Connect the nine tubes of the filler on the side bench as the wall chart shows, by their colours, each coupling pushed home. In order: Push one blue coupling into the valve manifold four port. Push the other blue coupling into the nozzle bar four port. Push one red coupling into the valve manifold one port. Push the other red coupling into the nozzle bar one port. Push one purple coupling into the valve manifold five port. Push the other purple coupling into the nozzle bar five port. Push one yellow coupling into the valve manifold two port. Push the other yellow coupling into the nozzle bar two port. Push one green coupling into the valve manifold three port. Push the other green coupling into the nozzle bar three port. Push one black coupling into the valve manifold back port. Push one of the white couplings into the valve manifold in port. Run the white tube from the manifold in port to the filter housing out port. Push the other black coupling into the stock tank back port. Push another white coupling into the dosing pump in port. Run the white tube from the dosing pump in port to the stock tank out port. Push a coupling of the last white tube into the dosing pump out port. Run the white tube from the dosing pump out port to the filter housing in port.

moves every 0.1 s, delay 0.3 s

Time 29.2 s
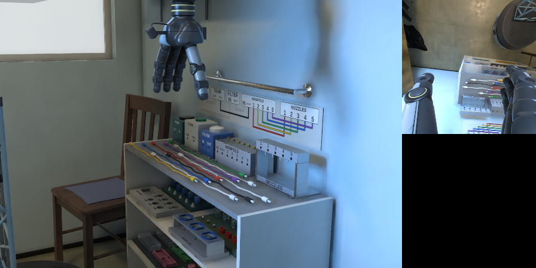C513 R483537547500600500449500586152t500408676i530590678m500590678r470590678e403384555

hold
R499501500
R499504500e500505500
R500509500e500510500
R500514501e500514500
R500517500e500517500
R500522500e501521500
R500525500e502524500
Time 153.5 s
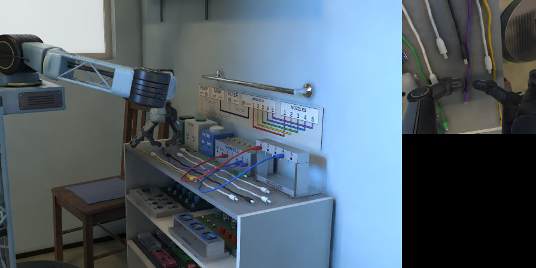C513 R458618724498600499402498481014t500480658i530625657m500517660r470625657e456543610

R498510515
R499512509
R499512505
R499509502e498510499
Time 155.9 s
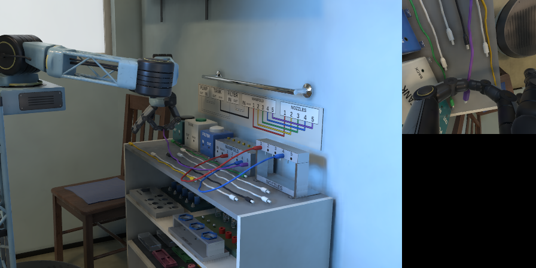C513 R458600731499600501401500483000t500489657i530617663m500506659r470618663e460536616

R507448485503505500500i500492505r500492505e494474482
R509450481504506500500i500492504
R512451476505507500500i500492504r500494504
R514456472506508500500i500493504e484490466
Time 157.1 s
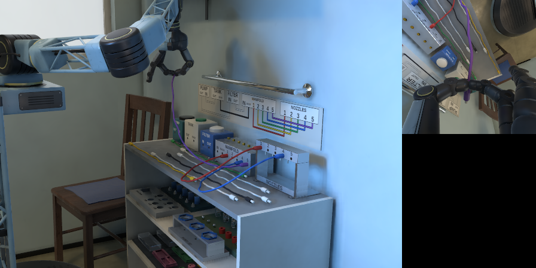C513 R474540699505597524401501515000t500489657i530595676m500506659r470601674e442515581

R504497491500502500500i500499500r500497501
Rt500517489r500499501
Rt500514491i500498501m500477484r500498501
Rt500511493i500495502m500482488r500495502
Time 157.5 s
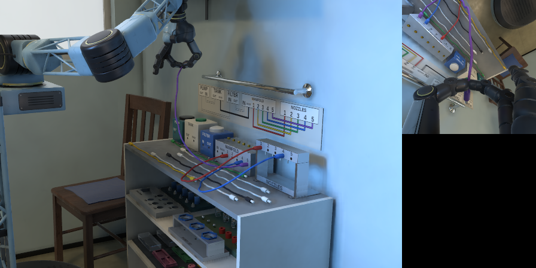C513 R480533684508595530404500527000t500489657i530595676m500506659r470595676e433517569

Rt500508495i500496502m500486492r500496502
R500500501i500499500r500499500
R500500502i500503499r500502499
Rr500503499
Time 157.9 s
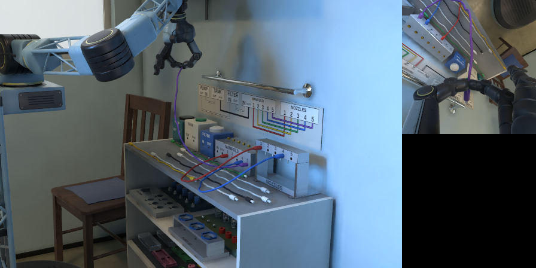C513 R480533684508595529404500527000t500489658i530591678m500506660r470591678e433517569

Ri500503499r500503499
hold
hold
hold
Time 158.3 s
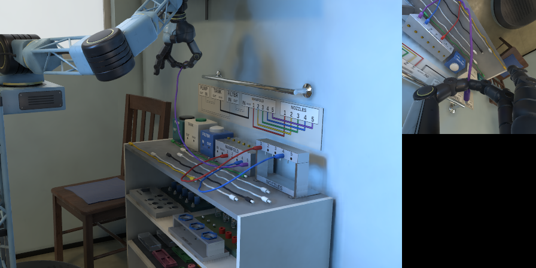C513 R480533685508595529404500527000t500488658i530593677m500506660r470593677e433517569

hold
hold
R509495480501505499500e480483480
R519491460503510498500e468481470
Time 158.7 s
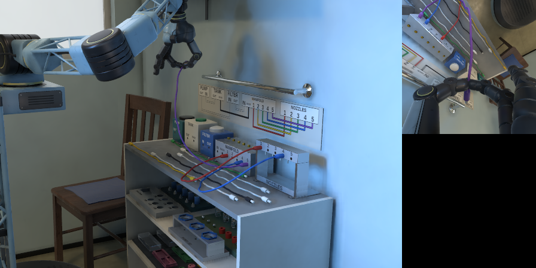C513 R480533685508595529404500527000t500488658i530594677m500506660r470594677e433517569

R523488449503512498500t500511493m500483489e468495470
R525490451503511499500t500510494m500484490e474503477
R525492452502511499500m500485490e476502480
R523493451502511498500m500485491e477503482
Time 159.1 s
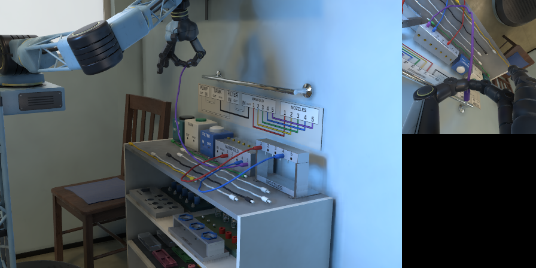C513 R485531674513594530407501536000t500488658i530594677m500506660r470594677e426512563

R524495451502511498500m500485490e478502484
R525496452501511499500t500512493m500482488e482502487
R525497452500510500500t500510494m500485490r500499500e486502490
R525500453500509501500t500511493m500482488r500500499e488499492
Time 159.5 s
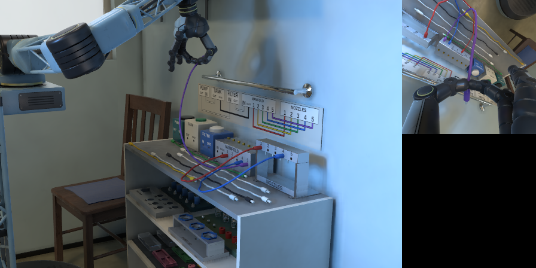C513 R496528652519593532414501551000t500488658i530594677m500506660r470594677e415514554

R526506454499509501500t500513492m500479486r500501500e491501494
R526512455498508501500t500515490m500477483e494502496
R526519458497507502500t500517489m500474481e497504498
R527524460496506502500t500518487m500472478e500506500
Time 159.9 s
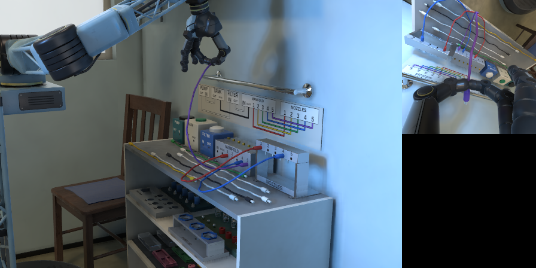C513 R507527631523593530422499563000t500489658i530594677m500506660r470593676e409514549

R527527464496506502500
R526530466496506502500
R525533467496506502500
R525536468495506502500e508508505
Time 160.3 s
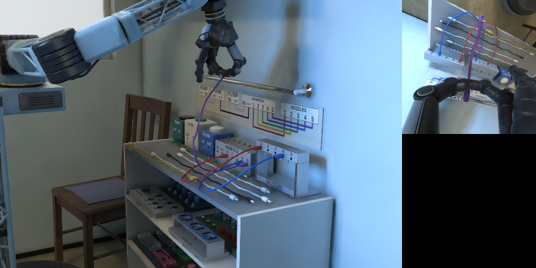C513 R518536612522594525429498570000t500489658i530594677m500506660r470595677e407516549

R525538471495506503500e513510508
R524540474495506504500e514508509
R522543476494506505500e517506512
R520545479492507507500e521506516
